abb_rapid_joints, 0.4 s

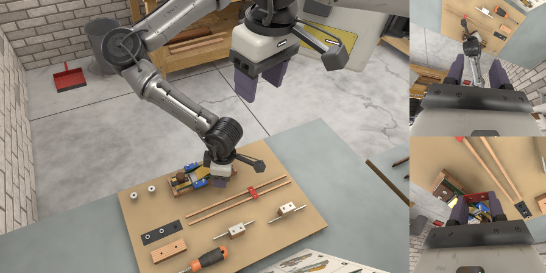R joints 71 28 -106 111 64 -74 -24, 397 -77 103, 1 0 -100, 92 40 1, 41. L joints 118 17 -95 101 117 -89 -29, 439 -1 502, 0 0 -100, 93 -36 0, 52. Torso joints 463. Base. Camera 807 115 808, -56 -33 -76, -52 86 0
T_ROB_R: MoveAbsJ [70.8,28.2,-106.0,111.1,63.8,-73.9,-24.1], vmax, fine, tool0;
T_ROB_R: g_MoveTo 41.3;
T_ROB_L: MoveAbsJ [117.9,17.5,-95.3,101.0,116.6,-88.6,-29.2], vmax, fine, tool0;
T_ROB_L: g_MoveTo 51.9;
Set_torso [462.8];
Set_base [0.0,0.0,0.0];

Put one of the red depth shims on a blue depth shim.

T_ROB_R: MoveAbsJ [67.6,44.2,-102.2,119.2,61.5,-74.6,8.1], vmax, fine, tool0;
T_ROB_R: g_MoveTo 36.8;
T_ROB_L: MoveAbsJ [117.9,17.5,-95.4,101.0,116.5,-88.6,-29.2], vmax, fine, tool0;
Set_torso [463.7];
Set_base [-0.1,0.2,0.0];
